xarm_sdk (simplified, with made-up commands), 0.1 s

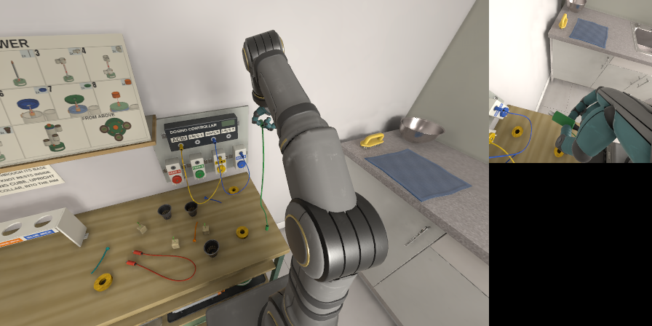R 447 -77 483, 48 29 -83, -24 -86 -45, 2, tips 15 28 90, 15 48 91, 5 37 53. Base. Head -20 40. Camera 19 129 744, 72 -26 -64, -34 -94 0
arm.set_servo_cartesian([446.8, -76.9, 482.8, -151.6, -20.2, -26.1])
arm.set_gripper_position(20)
arm.move_thumb(15.4, 28.3, 89.8)
arm.move_index(15.3, 48.3, 91.1)
arm.move_middle(5.2, 37.5, 52.9)
base.move(0.0, 0.0, 0.0)
head.move(-20.0, 40.0)

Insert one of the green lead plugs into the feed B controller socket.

arm.set_servo_cartesian([480.0, -47.8, 443.5, -149.8, -19.1, -38.2])
arm.set_gripper_position(0)
arm.move_thumb(16.9, 40.8, 83.8)
arm.move_index(17.9, 35.3, 83.1)
arm.move_middle(5.2, 37.5, 53.0)
base.move(0.0, -0.1, 0.0)
